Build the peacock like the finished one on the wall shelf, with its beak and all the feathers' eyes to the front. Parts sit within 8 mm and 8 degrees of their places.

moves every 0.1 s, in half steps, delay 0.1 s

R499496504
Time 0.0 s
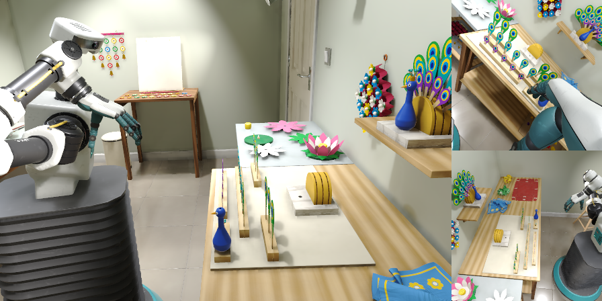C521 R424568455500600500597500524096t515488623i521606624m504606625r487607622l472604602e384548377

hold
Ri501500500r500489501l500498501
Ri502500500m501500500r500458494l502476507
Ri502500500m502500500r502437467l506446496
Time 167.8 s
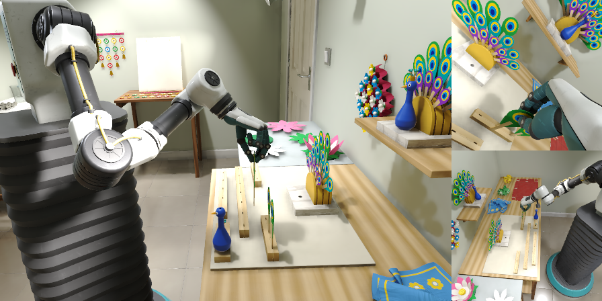C521 R517578449508598482600492501000t515541624i524552625m506552625r490540560l479539554e437558399

R589424512514500499500r500501498l500501498
R593430511518500500500
R597438511520500500500
R604442512524500498500r499501499l500501499
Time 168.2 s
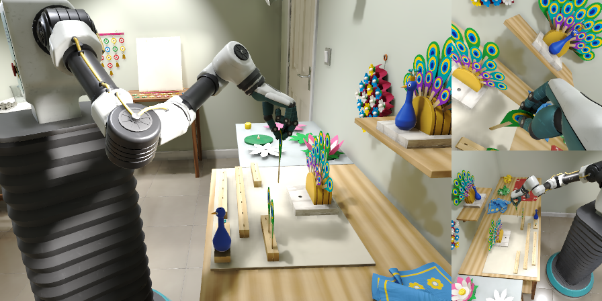C521 R535564451507599492600493500000t515541624i524552625m507552625r490541558l479540552e454546398

R606452514526500498500
R608460514528500497500
R610472518530500497500r500501499
R606486520528500497500
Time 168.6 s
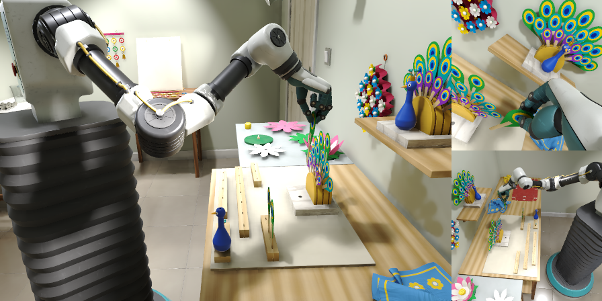C521 R559555454508599512600492499000t515541624i524552625m507552625r490542557l478541551e467546414

R591512526524500498500
R567536532516500498500
R538560537508500497500
R516570537
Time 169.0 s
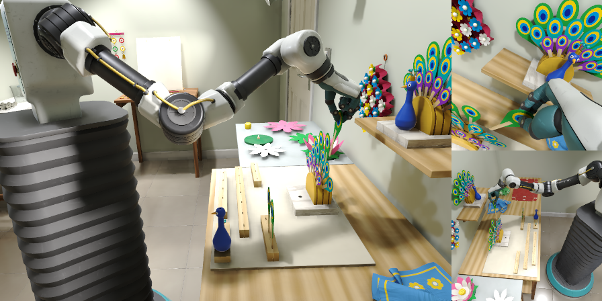C521 R573558459508597524600493498000t515541624i524552625m507552625r490542556l478541551e473546426

R501564530
R496544520
R495520509
hold
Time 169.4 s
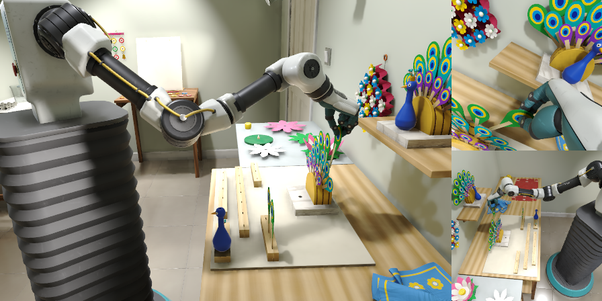C521 R574569464509597524600492498000t515541624i524552625m507552625r490542556l478541551e472551433

hold
hold
R494508505502500498500
R493518509504498496500
R493530515
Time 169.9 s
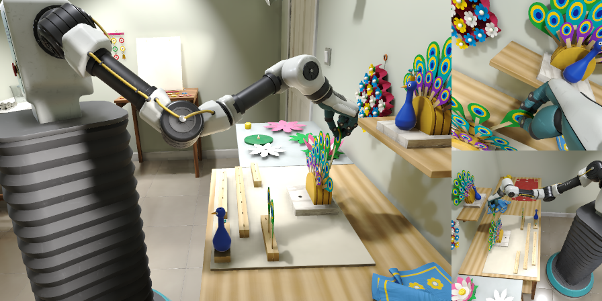C521 R574571464509596525600491498000t515541624i524552625m507552625r490542556l478541551e471552433

R496534516
R496536518
R496534516
R497522510
